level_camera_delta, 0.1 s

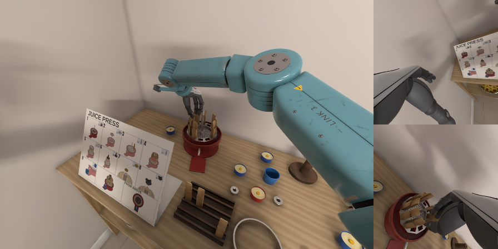R 34 348 537, 17 98 -11, 58 -1 82, 18, tips 15 30 124, 21 63 125, 3 63 125. L -493 163 137, 0 100 0, 34 0 -94, 96, tips 15 12 123, 21 -106 124, 4 -106 125. Base. Head -20 37. Camera 1430, 0 60 80, 100 0 0

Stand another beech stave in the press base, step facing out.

R494479454502497504501t500500500i500500500m500500500 L500500500 B500500500 E500500
